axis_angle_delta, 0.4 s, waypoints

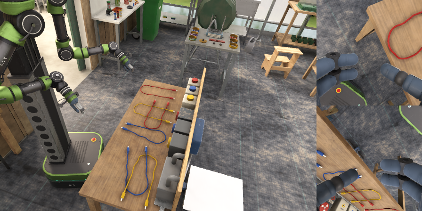R 237 -244 999, 35 -5 -93, -63 73 -28, 30, tips 0 -24 130, 12 23 131, -12 23 131. L 512 300 947, 42 8 -91, 60 -77 21, 30, tips 0 24 129, 12 -23 131, -12 -23 131. Base. Camera 572 -1163 1895, 10 74 -67, 99 -6 8

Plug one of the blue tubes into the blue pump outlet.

right position: -0.3 0.2 0.1; rotation: -0.37 -0.93 0.03 0.2; gripper: 3.0; thumb: 0.0 0.0 -0.1; index: 0.0 0.0 0.0; middle: 0.0 0.0 0.0
left position: -0.2 0.2 0.1; rotation: -0.52 -0.85 0.00 0.1; gripper: 3.0; thumb: 0.0 0.0 0.0; index: 0.0 0.0 0.0; middle: 0.0 0.0 0.0
base: 3.2 -2.1 -2.6
